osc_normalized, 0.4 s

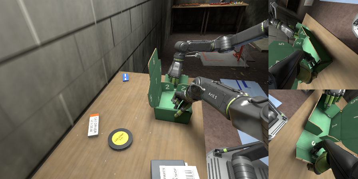R 494 -220 826, 1 -32 -95, 18 93 -31, 36, tips 15 19 124, 23 68 125, 6 72 125, -10 41 61, -22 40 55. L 468 104 853, 41 19 -89, -9 98 17, 21, tips 13 -28 124, 23 -65 124, 6 -63 123, -10 -43 57, -22 -41 52. Base. Camera 471 654 1356, 28 -78 -56, -95 -30 -6

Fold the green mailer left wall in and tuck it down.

[-0.001, -0.005, 0.060, 0.000, 0.000, 0.000, -0.63, -0.003, -0.141, 0.002, 0.006, 0.174, 0.002, 0.000, 0.172, 0.002, -0.001, -0.002, 0.018, -0.001, 0.000, 0.009, -0.001, -0.004, 0.001, 0.000, 0.000, 0.000, 0.88, 0.004, -0.018, -0.020, -0.001, 0.007, -0.006, -0.003, 0.013, -0.010, 0.002, -0.001, -0.007, -0.004, -0.003, -0.008, -0.001, -0.001, -0.001]
